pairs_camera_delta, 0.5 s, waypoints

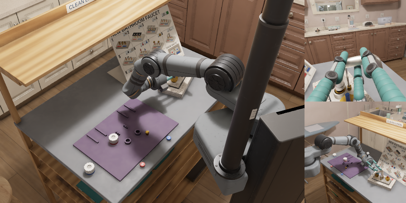R 152 -176 1513, 81 -41 43, 47 0 -88, 31. Base. Camera 1072, 0 -72 -70

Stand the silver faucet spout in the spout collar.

position x=+0 y=+4 z=+5 rotation rx=-0.2 ry=+0.0 rz=+0.0 grip=-12 | base forward=+0 left=+0 turn_left=+0.0
